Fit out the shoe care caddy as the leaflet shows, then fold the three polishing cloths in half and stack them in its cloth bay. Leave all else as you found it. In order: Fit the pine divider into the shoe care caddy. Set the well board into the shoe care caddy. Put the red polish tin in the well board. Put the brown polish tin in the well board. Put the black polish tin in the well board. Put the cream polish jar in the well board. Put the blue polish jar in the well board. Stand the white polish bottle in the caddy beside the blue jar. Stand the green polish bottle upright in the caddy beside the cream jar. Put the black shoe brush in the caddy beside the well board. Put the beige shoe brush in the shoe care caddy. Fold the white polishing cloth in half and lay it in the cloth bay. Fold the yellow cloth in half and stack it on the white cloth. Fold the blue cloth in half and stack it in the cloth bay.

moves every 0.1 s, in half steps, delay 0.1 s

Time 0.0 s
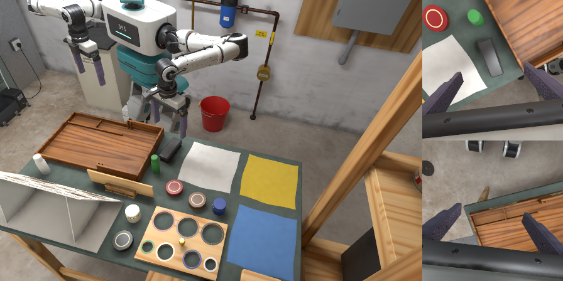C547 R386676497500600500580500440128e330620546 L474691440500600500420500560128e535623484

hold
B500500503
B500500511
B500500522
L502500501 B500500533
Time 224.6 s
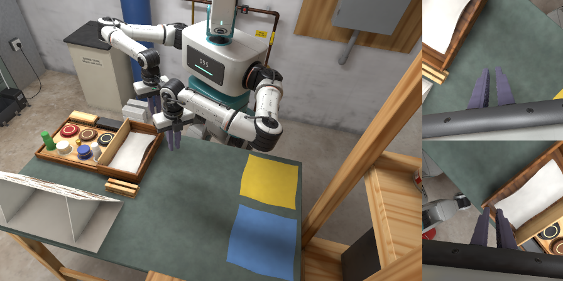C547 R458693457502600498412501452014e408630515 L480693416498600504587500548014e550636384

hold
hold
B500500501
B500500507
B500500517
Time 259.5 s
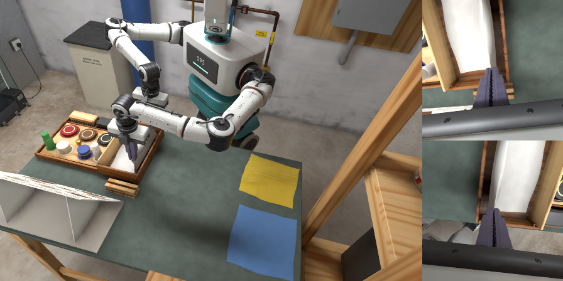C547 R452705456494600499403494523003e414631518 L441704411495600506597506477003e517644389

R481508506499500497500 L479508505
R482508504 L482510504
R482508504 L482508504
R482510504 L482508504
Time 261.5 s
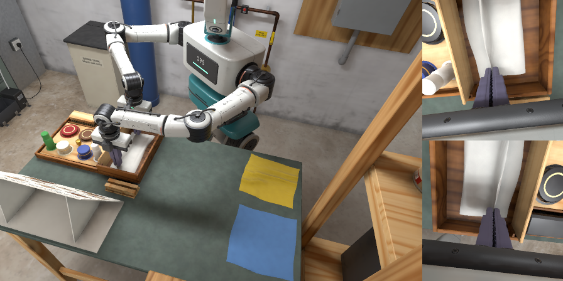C547 R435720460495600499403495523003e409640529 L424719415495600505597506477003e501650403

R496512501 L496512501
R497508501 L496508501
R497504501
hold
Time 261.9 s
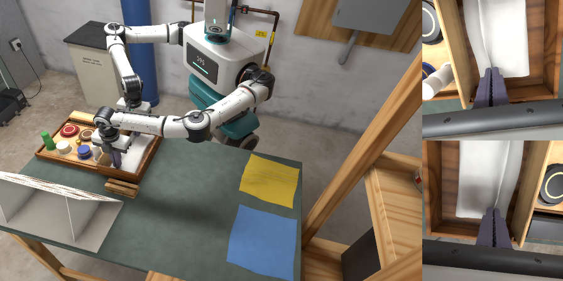C547 R434722460495600499403495523003e408641529 L423722416495600505597506477003e500651404

hold
L500500500
R500500500500500500522 L500500500501500498522
R496500501 L495500502
R490500503 L489500502500500500500
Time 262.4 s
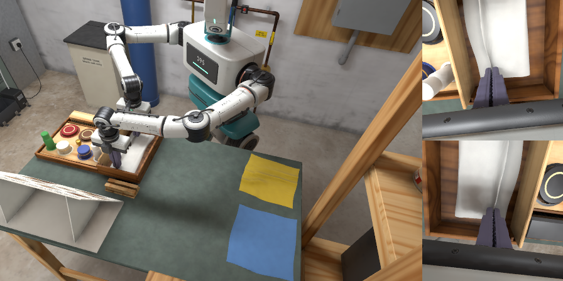C547 R434722460495600499403495523003e408641529 L423722415496600505597505477003e500651404

R488500504 L488500504
R489500502 L488500504
hold
hold
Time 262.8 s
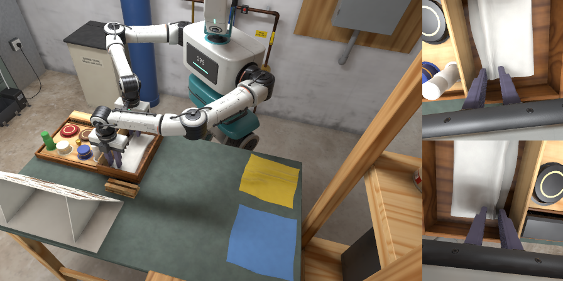C547 R431722461495600499403495523025e408642531 L420722416496600505597505477025e498651407

R500500500
hold
hold
R501486503 L501486496
R503470503 L502472494
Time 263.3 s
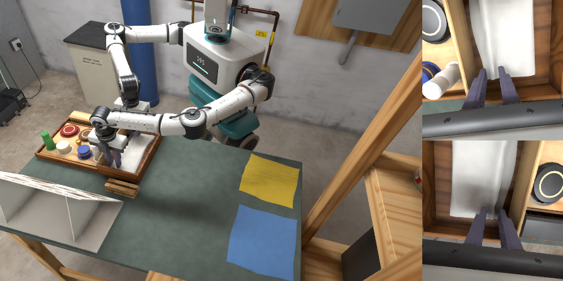C547 R431722461495600499403495523025e408642531 L420722416496600505597505477025e498651407

R506458502 L504458495
R508450501 L507448498
R513446498e505464498 L516446497500498500500
R520450497501496498500e506466494 L525450494499496497500e519472477
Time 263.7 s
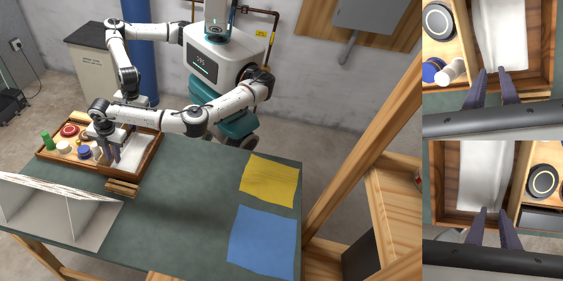C547 R432712461495600498403495523025e408637532 L421712415496600505597505477025e499647405

R527454495501494498500e505478491 L536454494499496496500e524472475
R532458494499494497500 L540458495499494496500e526476473
R537464496499494496500 L547464493499494496500
R537466496501494496500 L551466493501494496500
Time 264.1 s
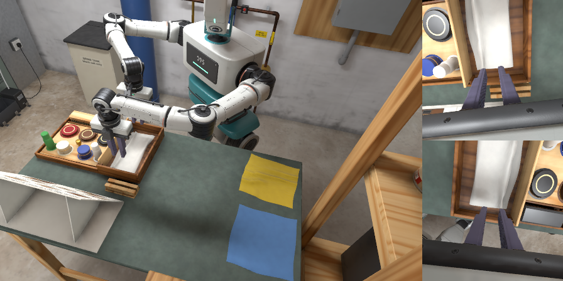C547 R439702460497600498402497519025e409631530 L429702414497600504598503481025e504642400

R539472497501488496500 L557472495501488496500
R537478496499484497500 L565478496501482498500
R537484498499482497500 L569484497501482498500
R539486499501482498500 L569486497501482496500
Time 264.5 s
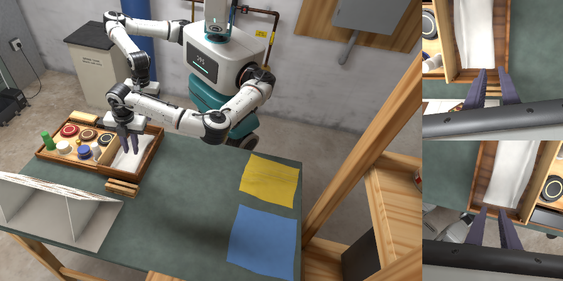C547 R447696460499600497400499510025e411628527 L443696413498600504600502491025e514639391

R537488498501482498500 L563490497501484496500e547490474
R530492498501484498500 L554492498501486498500
R522492499500490500500 L540492500501488498500
R515494499500494500500 L528494499501492498500
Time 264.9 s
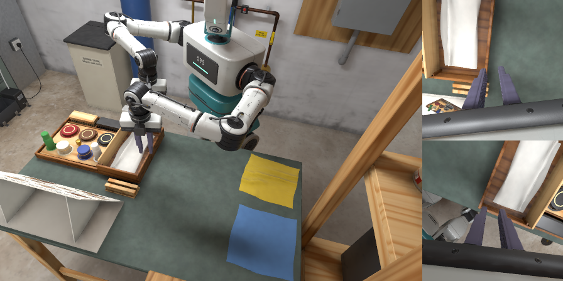C547 R455694459500600498400500497025e412627523 L456694412499600504600501503025e526638385

R507498498501496498500 L513498500
hold
hold
hold
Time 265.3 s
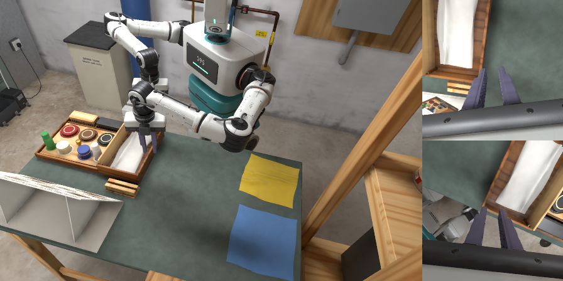C547 R456693459501600498400501495025e413627522 L458693412499600504600501506025e529638384

hold
B500500506
B500500515
R502500501 B500500526
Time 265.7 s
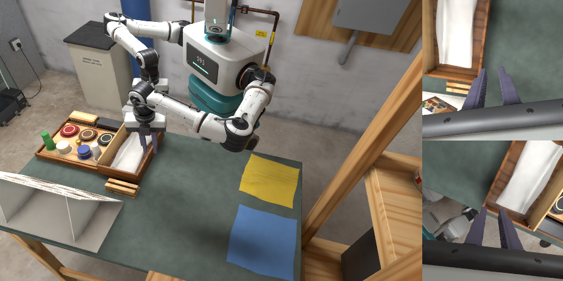C547 R457693458501600498400501494025e413627521 L459693411499600504600500507025e529638384

L503500499 B500500536
R501500498 L503500499 B500500545
R501500498 B500500554
L501500498 B500500561
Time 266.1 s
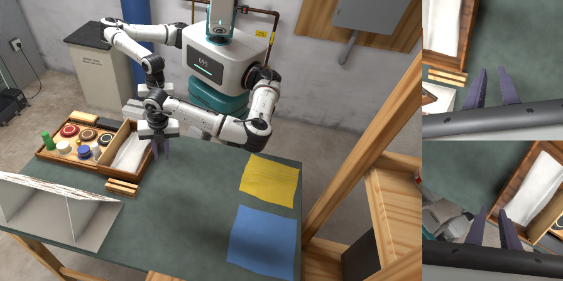C547 R463694449501600498402501482025e412627509 L472693403499600504598500519025e543638384

B500500567
B500500572
L502500501 B500500575
B500500576
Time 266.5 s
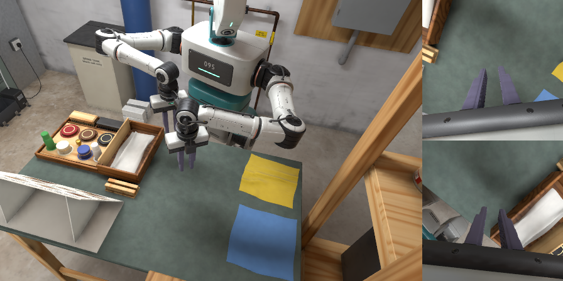C547 R478694437502600499408501461025e415627485 L496693393498600504592500539025e568638389

B500500577
B500500576
B500500573
B500500569
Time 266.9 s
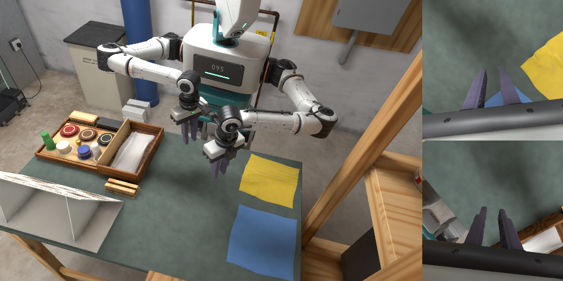C547 R497694426502600499420501441025e424627458 L525693389497600503580501560025e596638402

R500500500 B500500564
B500500557
L498500499 B500500549
B500500540
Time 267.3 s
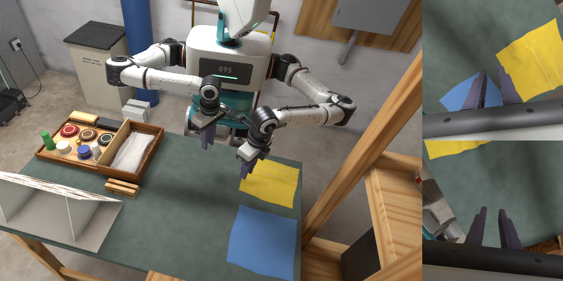C547 R513694421502600499432501426025e437627438 L548693390496600502567501574025e616638417

B500500530
B500500520
L498500499 B500500509
R497500501
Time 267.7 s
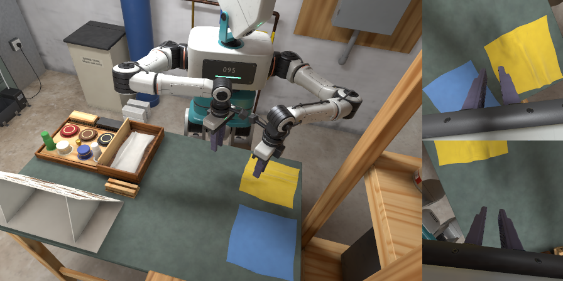C547 R521694420502600499439501421025e444627429 L558693391496600502561501579025e625638426

L497500501
hold
L500500500
hold
hold
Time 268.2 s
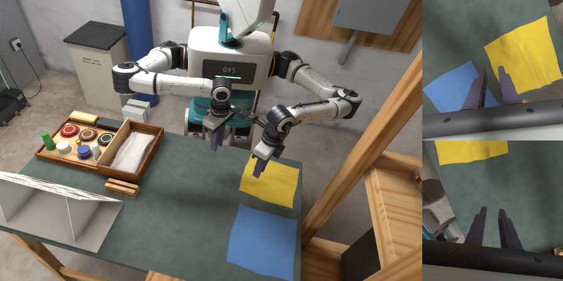C547 R521694420502600499439501421025e444627429 L557694391497600502561500579025e625638426

R513504498500496500510 L518504504500494500510
R529510496500490500500 L539508510500490500500
R547514493500484500500 L560514515500484500500
R556516492500480500500 L574518520500480500500
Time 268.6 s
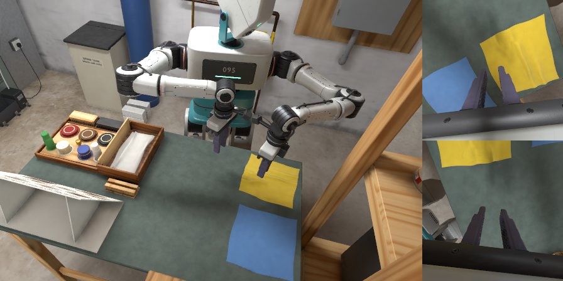C547 R525695420502600499443501418035e447628428 L563695393496600502557501582025e629639428

R558518491500478500500 L577518521500478500500
R559518489500478500500 L577518521502478501500
R561518490501480498500 L575518522502480501500
R561518490501478498500 L575518522501480498500e555506555
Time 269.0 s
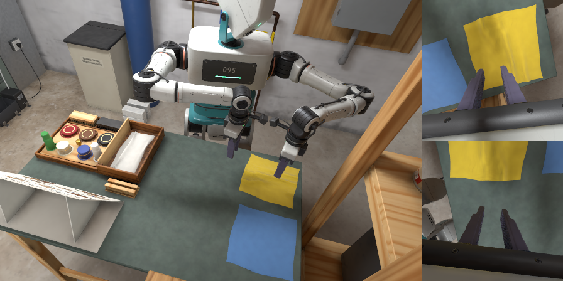C547 R536698418502600500455501411035e460630424 L578698397496600501544501590035e643642438

R557520488498476499500 L570520523501478498500e545502552
R553526489498478499500 L564526523500478500500e541504553
R545540493499486497500 L552540514500484500500
R537552498 L538552507
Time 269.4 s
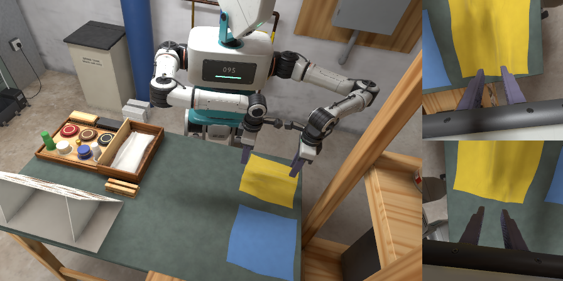C547 R550704415502600501473501404035e473634423 L595704402495600500527501596035e654643450

R523556500 L524554504
R515550501500500500500 L515550501
R508538501 L509540499
R504528501 L504528499
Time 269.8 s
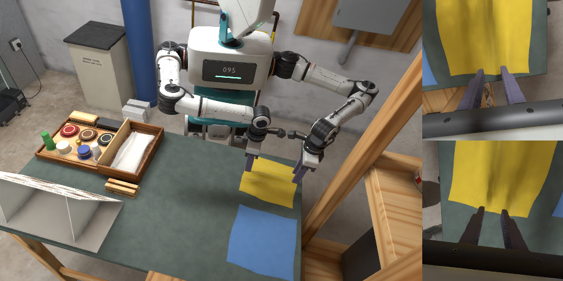C547 R555716415502600501474502404035e479640423 L600716403496600501526500597035e657647455

R500514500 L502514501
hold
hold
R502504501 L501504498
R502510501 L499508497
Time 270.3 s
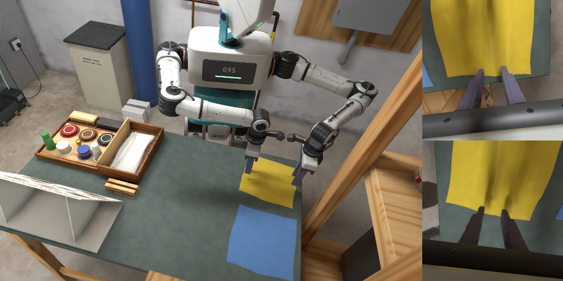C547 R555719415502600501474501404035e480642423 L601718403496600500526501597035e657648455

R500514500498502499500 L499514497500502500500
R500518500 L499518496501504498500
R500520500498504499500 L499520496
R502518501 L499520496500504500500
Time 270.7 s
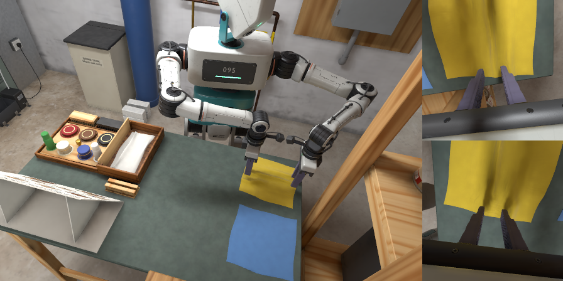C547 R556721415503600500473501404035e480643423 L601721402496600501527500596035e656649454

R502516501499502497500 L499518496500504500500
R500514500 L499514496
R498512499500502500500 L499510497500502500500
R500508500 L501508498
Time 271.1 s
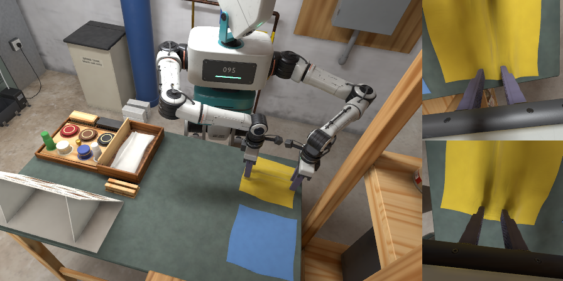C547 R556725416504600499471500404035e479645423 L600725401497600501529500596035e656650453

R502504501500502500500
hold
hold
R501504503500500500497 L501504498500500500497
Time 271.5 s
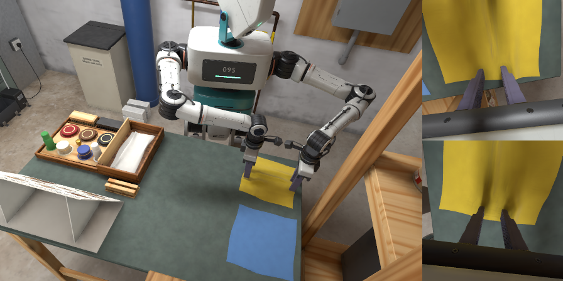C547 R556726415503600499470500405035e480646423 L600726401497600501530500595035e656651453

R502504501500500500508
hold
R500504500500500500497 L501504498500500500496
hold
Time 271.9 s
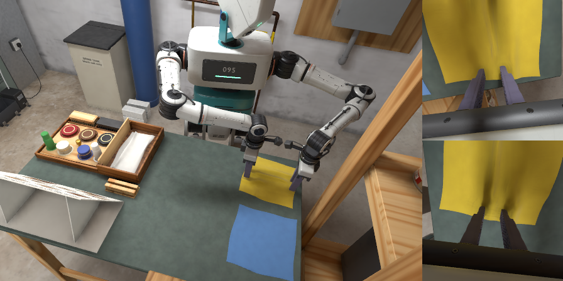C547 R556726416503600499470500405033e480646423 L600726401497600501530500595031e655651453

L502504501500500500497
R500504500501500498508
R500504500501500498497 L500504500500500500497
R500504500500500500500
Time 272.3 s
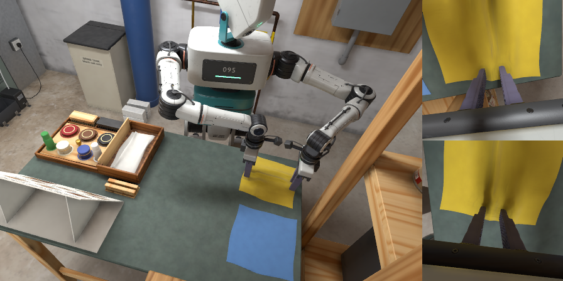C547 R556726416504600499470500405029e480646423 L600726401497600501530500595026e655651453

L500504500500500500497
R500504500500500500497
L500504500502500501497
R501504498500500500497
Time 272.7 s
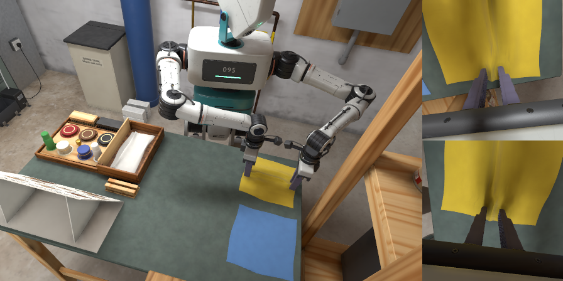C547 R556726416504600498470500405024e479646423 L600726401497600501530500595021e655651453

L500504500500500500497
R500504500500500500497
L502504501500500500497
R500504500500500500497
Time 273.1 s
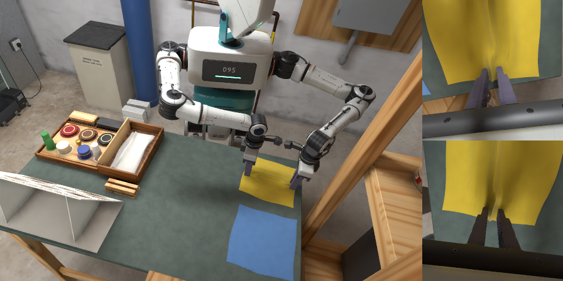C547 R556726416504600498469500405019e480646423 L600726401497600501530500595018e655651453

L502504501500500500497
R501504498500500500497
L502504501502500501497
R500504500500500500497
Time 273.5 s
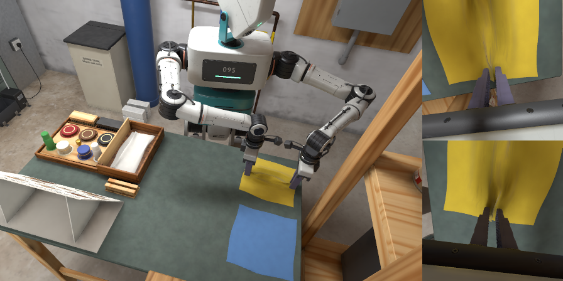C547 R556726416504600498469500405014e480646423 L600726401497600501530500595010e655651453

L500504500500500500497
R500504500500500500497
L502504501500500500497
R499504497500500500497
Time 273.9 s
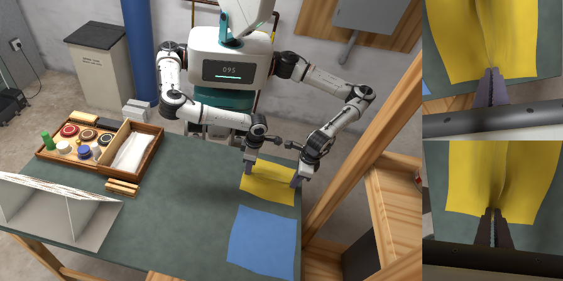C547 R556726416504600498469499405007e480646423 L600726401497600501530500595003e655651453

hold
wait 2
L501504503502500501508
hold
hold
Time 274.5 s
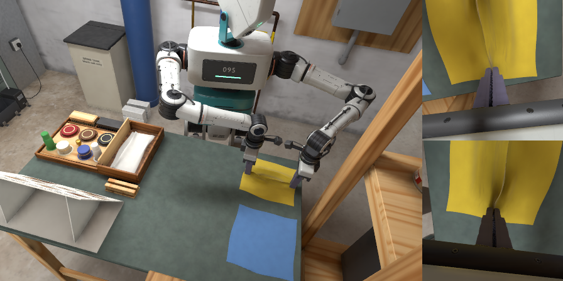C547 R556726416504600499469500405003e480646423 L600726401496600501530500595003e655651453

hold
hold
R501490498502500501500 L499490502500498500505
R501476496503500503500 L499476502
R503460499 L500460500
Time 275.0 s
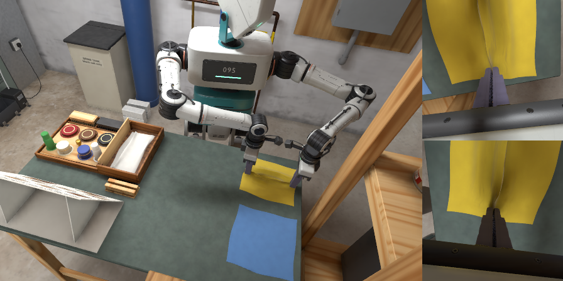C547 R556724416503600500469501405003e480645423 L600724401496600501530500595003e656651453

R500450500 L499450502
R498446499 L497446501
R496448499 L497448501
R494448500e498486499 L494448498500502500500e498478495
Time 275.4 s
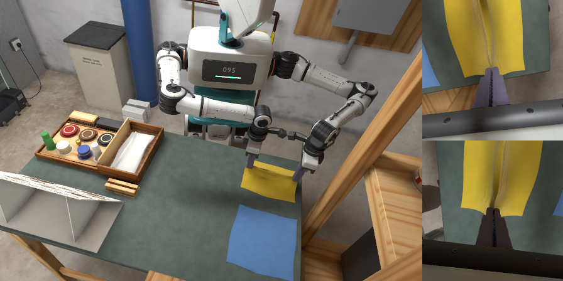C547 R556715415502600500469501405003e480640423 L600715401496600501530500596003e656648454

R493448502502502501500e490468503 L491448497e497476490
R489450502e486462504 L488448498502502501500
R487448502500502500500 L485448499502504501500
R485450501500504500500 L482450498500504500500
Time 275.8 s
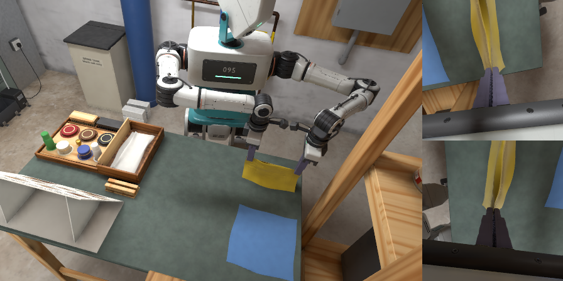C547 R554702416502600500468501405003e478634424 L598702401496600501531500595003e655643452

R480454502 L478454496500504500500
R471458503500504500500 L470458494500506500500
R464464504500508500500 L460466494500508500500
R457474508502512501500 L450474491500510500500
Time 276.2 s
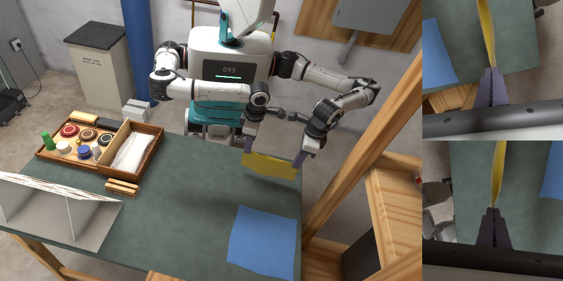C547 R549692416503600500465501406003e473628424 L592692400496600501535500594003e652640447

R456482510502514501500 L446482489500512500500
R454488509500514500500 L445488489500514500500
R452490509500512500500 L445490489497514501500
R452490509502512501500 L443490488497512501500
